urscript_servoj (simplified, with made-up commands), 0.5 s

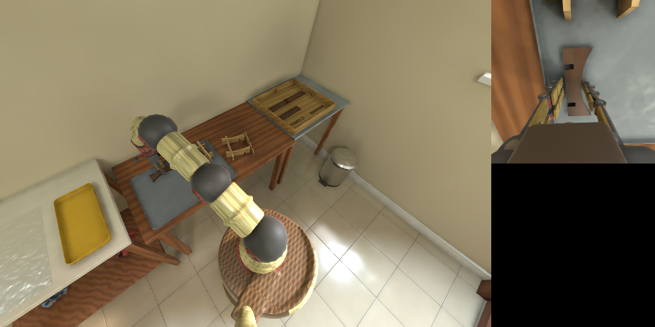R joints 6 66 -2 70 0 45 102, 783 -77 27, 0 0 -100, -95 31 -1, 45. Torso joints 234. Base. Camera 22 131 964, 31 -47 -82, -83 -56 1
servoj([0.1027, 1.1453, -0.0279, 1.2227, -0.0026, 0.7896, 1.7825])
rq_move(169)
set_torso([0.234])
set_base([0.000, 0.000, 0.0000])

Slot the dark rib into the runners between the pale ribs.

servoj([0.1045, 1.1434, -0.0245, 1.2280, 0.0049, 0.7774, 1.7754])
rq_move(206)
set_base([0.000, 0.000, -0.0001])
